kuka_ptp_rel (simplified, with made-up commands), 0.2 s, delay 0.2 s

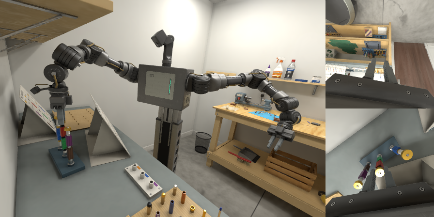R joints 112 11 -124 61 -74 33 -2, 651 -205 1067, 0 0 -100, -63 -78 0, 24. L joints 71 131 -110 88 -35 51 27, 94 701 975, 59 -32 -74, 54 84 7, 22. Torso joints 770. Base. Camera 1010 447 1341, -87 -40 -28, -44 89 9

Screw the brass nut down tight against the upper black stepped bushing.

R: PTP_REL {A1 -0.25, A2 0.12, A3 0.69, A4 -0.14, A5 -0.59, A6 -0.52, A7 23.44}
R: GRIP(16.4)
L: PTP_REL {A1 0.05, A2 -0.03, A3 -0.09, A4 -0.07, A5 0.03, A6 0.03, A7 -0.05}
